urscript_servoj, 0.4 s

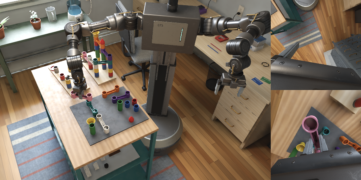R joints 84 69 -102 93 -73 -2 28, 427 -538 152, 0 1 -100, -100 9 0, 21. L joints 129 32 -128 91 -75 32 142, 539 329 420, 1 0 -100, 0 100 0, 110. Torso joints 858. Base. Camera 1524 -93 1368, -70 -6 -71, -11 99 3
servoj([1.4691, 1.2091, -1.7833, 1.6153, -1.2779, -0.0375, 0.4887]) # right
rq_move(207) # right
servoj([2.2584, 0.5657, -2.2418, 1.5911, -1.3070, 0.5616, 2.4712]) # left
rq_move(0) # left
set_torso([0.858])
set_base([0.000, 0.000, 0.0000])

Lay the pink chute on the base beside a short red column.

servoj([1.5452, 1.2868, -1.9127, 1.3366, -1.2282, 0.0755, -0.4306]) # right
rq_move(255) # right
servoj([2.2600, 0.5638, -2.2425, 1.5876, -1.3088, 0.5643, 2.4685]) # left
set_torso([0.857])
set_base([0.000, 0.000, -0.0003])
